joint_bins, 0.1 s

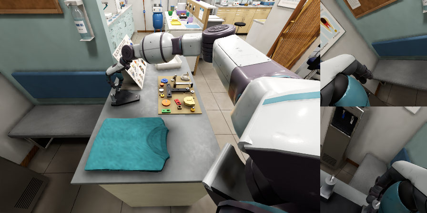R joints 112 56 -104 79 112 -38 -29, 853 -356 78, 6 4 -100, 76 65 7, 11, tips 21 42 153, 34 73 155, 9 75 154. L joints 107 39 -45 106 61 -111 49, 721 174 467, 1 0 -100, -100 0 -1, 119, tips 22 14 152, 30 -130 154, 6 -130 154. Torso joints 483. Base. Head -47 45. Camera 170 -59 568, 48 -51 -71, -73 -68 0

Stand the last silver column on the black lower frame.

128 128 128 128 128 128 128 0 128 128 128 128 128 128 128 128 128 128 128 128 128 128 128 128 255 128 128 128 128 128 128 128 128 128 128 128 128 128 128 128
